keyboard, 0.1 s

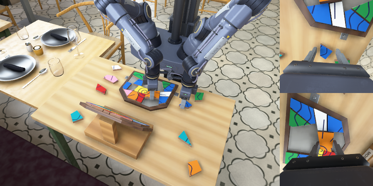R 55 755 716, 1 100 0, 2 0 -100, 45. L 217 763 670, 0 100 0, 36 0 93, 65. Base. Camera 789, 0 72 69, 100 1 0

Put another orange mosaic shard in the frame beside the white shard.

R> f2 x10 L> f2 x9
